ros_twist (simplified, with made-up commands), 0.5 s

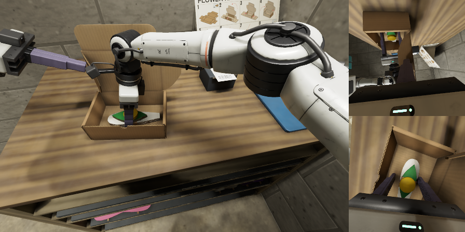R 501 137 837, -3 21 -98, 99 16 0, 80. L 558 239 1012, 15 -90 -42, 99 17 -1, 0. Base. Head -3 50. Camera 145 -5 1266, 64 -3 -77, -5 -100 0

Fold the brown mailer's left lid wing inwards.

right_twist: {linear: {x: 0.000, y: 0.000, z: 0.000}, angular: {x: 0.00, y: 0.00, z: 0.00}}
right_gripper: {position: 0.080}
left_twist: {linear: {x: 0.069, y: 0.094, z: 0.005}, angular: {x: 0.48, y: -0.07, z: -0.12}}
left_gripper: {position: 0.040}
cmd_vel: {linear: {x: 0.000, y: 0.000}, angular: {z: 0.000}}
head: {pan: 0.00, tilt: 0.00}
